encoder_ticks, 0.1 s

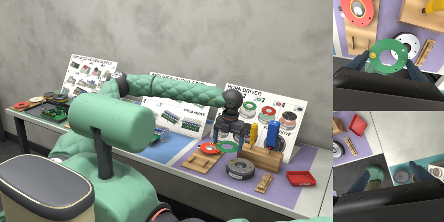R joints 154 65 -132 102 -64 103 -150, 644 -512 336, 0 0 -100, 0 -100 0, 110. L joints 108 23 -96 101 -74 88 -103, 721 -57 131, 0 1 -100, 2 -100 -1, 103. Torso joints 453. Camera -435 -538 828, 75 52 -40, 57 -82 0
3806,2790,544,3207,1323,3223,343,110,3273,2312,953,3193,1203,3049,879,103,453

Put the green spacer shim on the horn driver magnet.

3806,2790,544,3207,1323,3223,344,110,3264,2258,953,3147,1195,3038,881,98,452
